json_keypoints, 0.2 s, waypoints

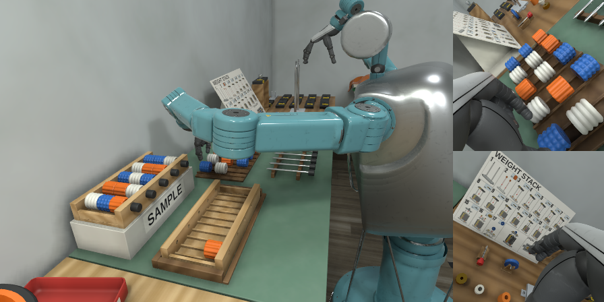R 440 -282 317, 0 0 -100, 100 0 0, 96, tips 15 -12 123, 21 106 124, 4 106 125. L 613 273 79, 0 0 -100, -30 95 0, 28, tips 15 -17 124, 15 -77 126, 6 -44 74. Base. Camera -10 939 447, 58 -73 -37, -80 -60 -7
{"right": {"points": [440.1, -281.5, 436.6, 382.2, -281.5, 316.6, 498.2, -281.5, 316.7], "thumb": [15.0, -12.0, 123.1], "index": [21.2, 105.6, 124.3], "middle": [4.0, 106.3, 125.3]}, "left": {"points": [613.8, 273.1, 199.3, 606.3, 295.8, 79.3, 620.6, 250.0, 79.3], "thumb": [15.5, -17.3, 123.9], "index": [14.8, -76.9, 125.6], "middle": [6.3, -43.6, 74.2]}, "base": [0.0, 0.0, 0.000]}

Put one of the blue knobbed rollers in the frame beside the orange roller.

{"left": {"points": [612.0, 274.0, 183.5, 605.1, 297.1, 63.5, 619.4, 251.3, 63.4], "thumb": [15.5, -17.2, 123.9], "index": [14.8, -76.8, 125.6], "middle": [6.3, -43.7, 74.4]}}
